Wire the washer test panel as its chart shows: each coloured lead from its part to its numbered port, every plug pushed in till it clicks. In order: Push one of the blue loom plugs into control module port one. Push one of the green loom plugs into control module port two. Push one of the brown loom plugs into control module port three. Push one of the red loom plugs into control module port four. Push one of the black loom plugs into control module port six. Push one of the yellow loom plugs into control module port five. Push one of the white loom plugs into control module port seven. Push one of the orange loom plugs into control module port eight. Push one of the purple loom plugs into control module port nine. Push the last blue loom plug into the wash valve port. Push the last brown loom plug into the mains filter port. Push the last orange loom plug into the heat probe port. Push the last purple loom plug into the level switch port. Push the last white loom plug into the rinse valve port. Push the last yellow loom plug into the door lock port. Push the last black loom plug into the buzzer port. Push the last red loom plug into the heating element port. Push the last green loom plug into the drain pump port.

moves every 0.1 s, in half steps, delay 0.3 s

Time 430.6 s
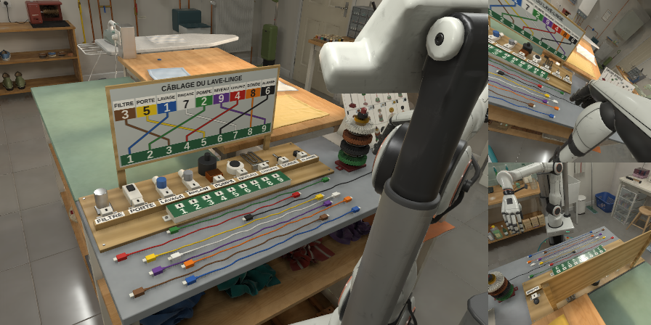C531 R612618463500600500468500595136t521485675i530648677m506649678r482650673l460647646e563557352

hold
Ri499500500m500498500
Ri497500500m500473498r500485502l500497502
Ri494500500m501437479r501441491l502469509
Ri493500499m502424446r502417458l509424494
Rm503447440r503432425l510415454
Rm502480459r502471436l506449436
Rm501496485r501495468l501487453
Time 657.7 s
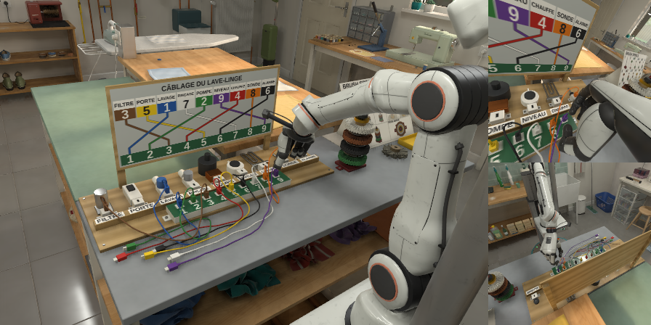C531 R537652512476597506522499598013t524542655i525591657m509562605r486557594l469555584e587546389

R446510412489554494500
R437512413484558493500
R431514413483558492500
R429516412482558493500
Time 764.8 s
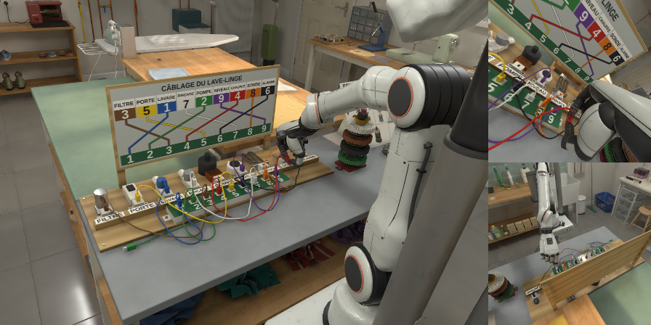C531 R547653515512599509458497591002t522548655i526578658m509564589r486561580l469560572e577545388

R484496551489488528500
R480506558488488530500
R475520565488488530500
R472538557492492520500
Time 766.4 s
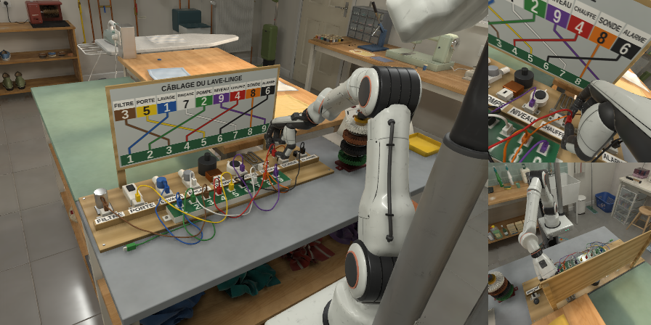C531 R537660539478597492446495584003t522547655i526578657m509565586r485562577l468561570e576557425

R500498497
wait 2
R496496513507500501500
R489492537516500504500
R484496551518500504500t503514495i501486492m500499501l501499501
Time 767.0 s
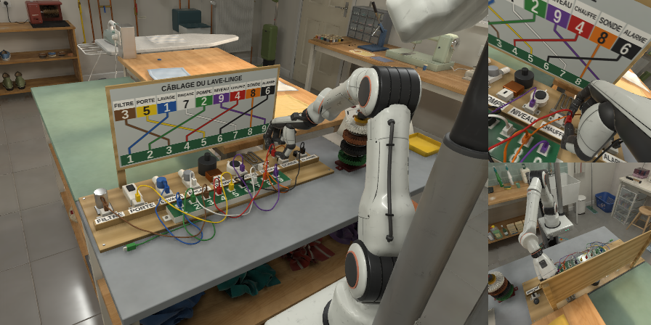C531 R536660539478597492446495584003t522547655i528578657m509565588r486561579l468560571e576557425

R482504553514502503500t504516493i502484490
R482512541510502501500t504519492i503482489
R486522528t505522490i505480487
R490530516t505524488i505477485
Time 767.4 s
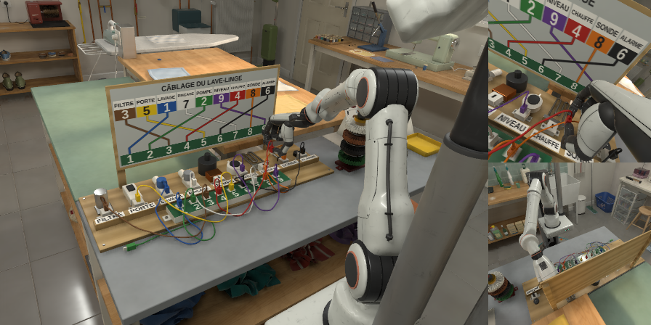C531 R534660546477597500446487583003t522547655i526578657m509565589r486561579l469560571e576558428

R497534506t505526487i504475483
R506526489
R518510470501500501500t506527486
R525498460t505523489i504478486m500500499
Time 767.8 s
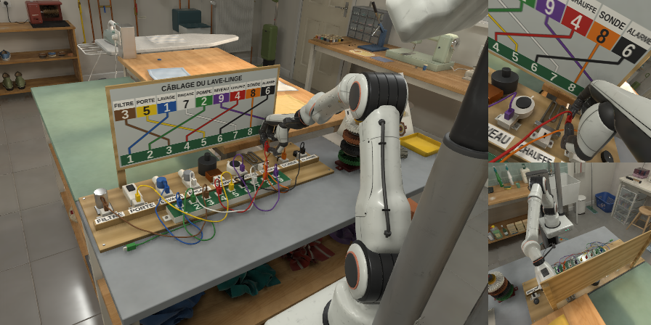C531 R531665554477597504446484583003t522547655i526578657m509564589r486561579l469559572e574563434

R526496459501500501500t504518492i502482490m500501497r500501498l500501499
R525500457t504516493i502484491m500501498
R526500456t504519492i502482490r500500499
R526500459t504521490i502480487m500500501l501499501
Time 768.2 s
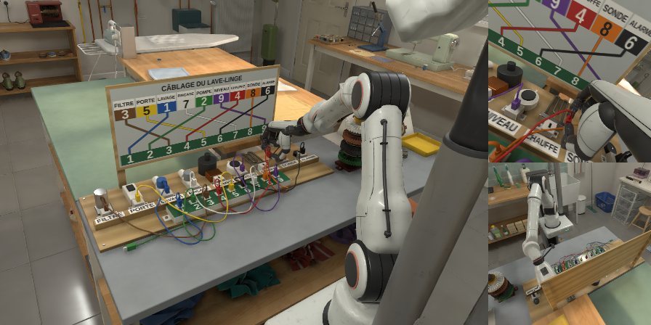C531 R534668549476597505447483583002t522547655i527578658m509564589r486561579l469559572e576561431

R526500459t505524488i505478485r500500501
R514486472490500499500t505523489i505478486
R494464494479500499500t504519492i503482489m500500499r499501499l500501499
R476458513476500499500t504518492i503483490l500501500
